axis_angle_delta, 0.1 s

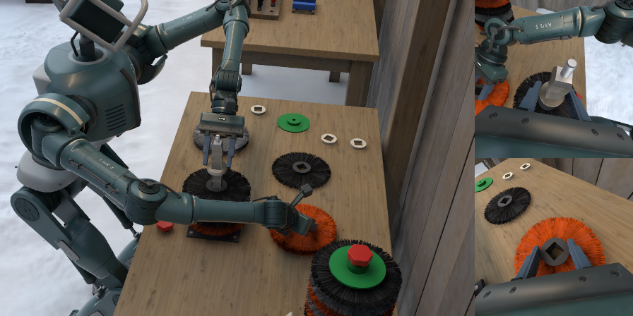R 653 -41 792, 23 71 -66, 95 -32 -1, 53. L 423 -86 957, 15 -73 -66, -98 -21 2, 48. Base. Camera 849 -1239 1932, -24 75 -62, 94 33 3

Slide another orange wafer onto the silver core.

right position: 0.0 -0.1 0.1; rotation: -0.03 -0.96 -0.29 0.2; gripper: 1.5
left position: -0.1 0.0 -4.1; rotation: 0.54 0.65 -0.54 0.2; gripper: 3.8
base: 0.0 0.0 0.0
